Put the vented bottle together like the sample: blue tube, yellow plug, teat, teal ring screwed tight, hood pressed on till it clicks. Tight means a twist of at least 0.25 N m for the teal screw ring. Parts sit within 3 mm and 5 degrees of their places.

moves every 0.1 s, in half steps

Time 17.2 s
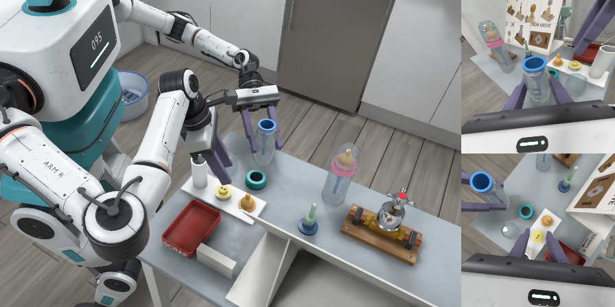C546 R500677400536593498494500400044e460623328 L526682428521544413403500476057e457655539

R497536497
R500510500500502500500
hold
hold
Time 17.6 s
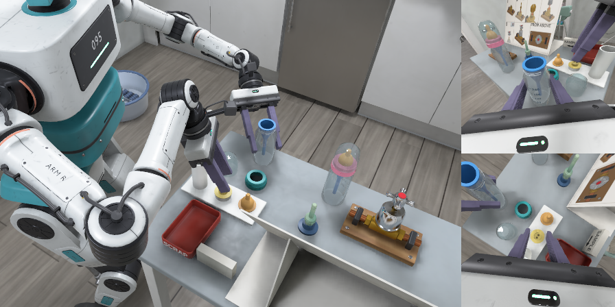C546 R499682400536593497491500400044e459626329 L526682428521544413403500476057e457655539

R500518500
R499536497
R499538497
R500526500
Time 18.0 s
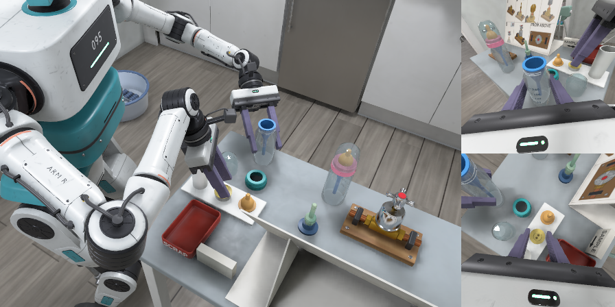C546 R499687399536593497491500400044e458628328 L526682428521544413403500476057e457655539

R499514502
R500504500
hold
R498500499500498500476
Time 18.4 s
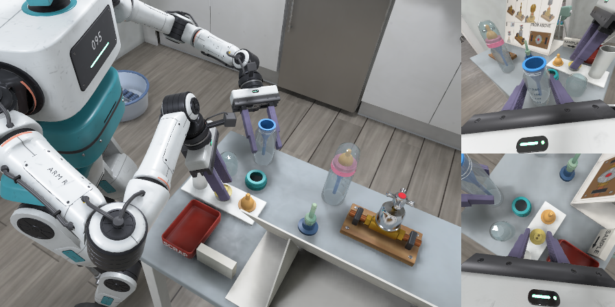C546 R499689400536593497491500400044e458629328 L526682428521544413403500476057e457655539

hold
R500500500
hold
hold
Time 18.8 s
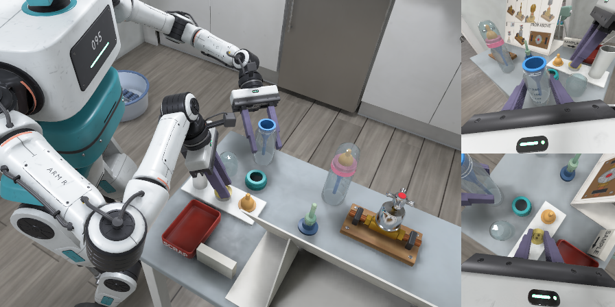C546 R499689399536593497492500400023e458629328 L526682428521544413403500476057e457655539

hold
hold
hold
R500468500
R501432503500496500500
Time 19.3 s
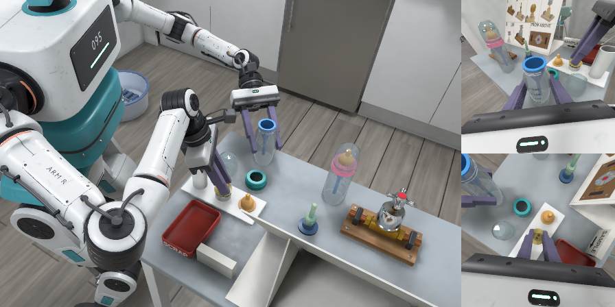C546 R499684400536593497493500400023e458628328 L526682428521544413403500476057e457655539

R504408506500486500500
R508400512499478502500
R516400522499474502506e518438510
R526408535500474500500e523444527
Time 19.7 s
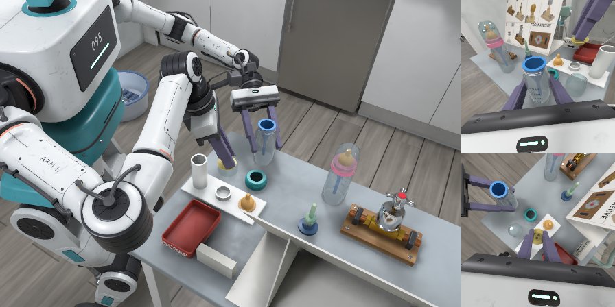C546 R502663403536593503509500400023e461617329 L526682428521544413403500476057e457655539

R541424552500474500500
R551444568500474500500
R562470579501476498500
R566488585501476498500
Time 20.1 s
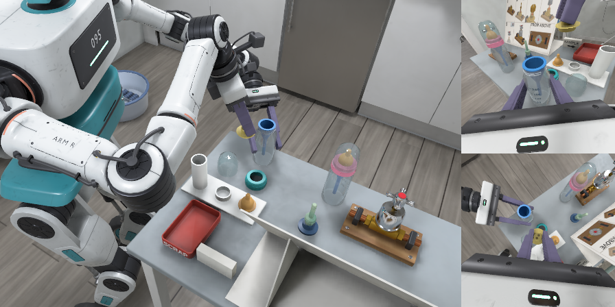C546 R514653419533594510528500404023e468610341 L526682428521544413403499476057e457654539

R566502583501474498500
R562512579501476498500
R547526557502482496500
R529534534502490496500
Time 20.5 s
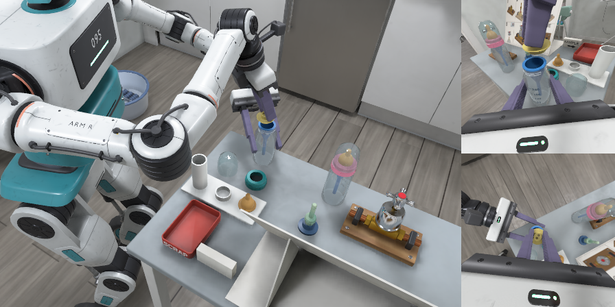C546 R525656434532594515543500410023e474609356 L526682428522544413403500476057e457654539

R513526514
R505510504
hold
hold
R501506498
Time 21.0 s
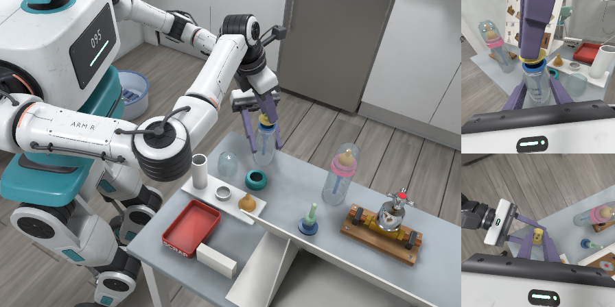C546 R526658435532593515544500410023e474611358 L526682428522544413403500476057e457654539

R500512500
R500514500
R500512500
R501512498
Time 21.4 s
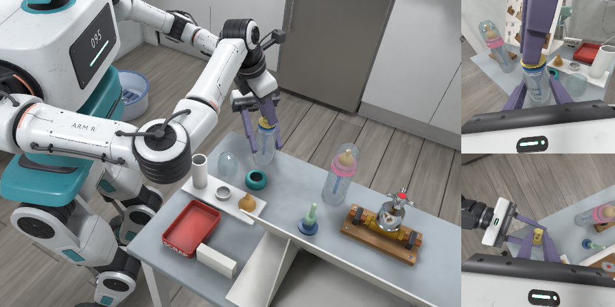C546 R526661435532593515543500410023e474612357 L526682428521544413403500476057e457654539

R498510499
R498506499
R500502500
hold
hold
